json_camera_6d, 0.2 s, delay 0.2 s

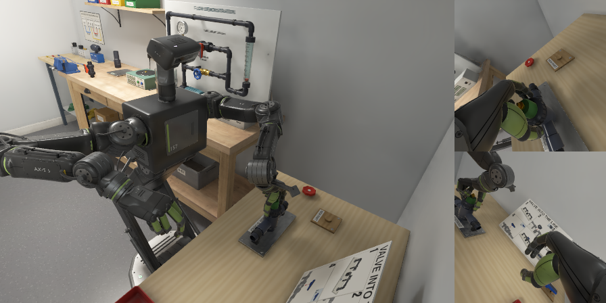R -139 189 627, 28 87 41, 92 -12 -37, 30, tips 15 24 124, 24 69 125, 7 70 125, -10 40 66, -21 39 60. L 155 187 883, -5 85 52, -61 38 -69, 64, tips 16 -7 124, 24 -86 125, 6 -86 125, -10 -40 66, -21 -39 60. Base. Camera 713, 5 -86 -51
{"right": {"position": [-0.139, 0.189, 0.627], "rotation": [0.273, -0.484, 0.832, 0.921, -0.118, -0.370], "gripper": 0.030, "thumb": [0.015, 0.024, 0.124], "index": [0.024, 0.069, 0.125], "middle": [0.007, 0.070, 0.125], "ring": [-0.010, 0.040, 0.066], "little": [-0.021, 0.039, 0.060]}, "left": {"position": [0.155, 0.187, 0.883], "rotation": [0.789, 0.354, -0.502, -0.612, 0.382, -0.692], "gripper": 0.064, "thumb": [0.016, -0.007, 0.124], "index": [0.024, -0.086, 0.125], "middle": [0.006, -0.086, 0.125], "ring": [-0.010, -0.040, 0.066], "little": [-0.021, -0.039, 0.060]}, "base": [0.000, 0.000, 0.000]}

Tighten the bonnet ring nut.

{"right": {"position": [-0.139, 0.189, 0.628], "rotation": [0.273, -0.483, 0.832, 0.921, -0.118, -0.370], "gripper": 0.030, "thumb": [0.015, 0.024, 0.124], "index": [0.024, 0.069, 0.125], "middle": [0.007, 0.070, 0.125], "ring": [-0.010, 0.040, 0.066], "little": [-0.022, 0.039, 0.059]}, "left": {"position": [0.156, 0.188, 0.883], "rotation": [0.788, 0.355, -0.502, -0.613, 0.383, -0.691], "gripper": 0.055, "thumb": [0.015, -0.012, 0.124], "index": [0.024, -0.081, 0.125], "middle": [0.006, -0.081, 0.125], "ring": [-0.010, -0.040, 0.066], "little": [-0.021, -0.039, 0.060]}, "base": [0.000, 0.000, 0.000]}
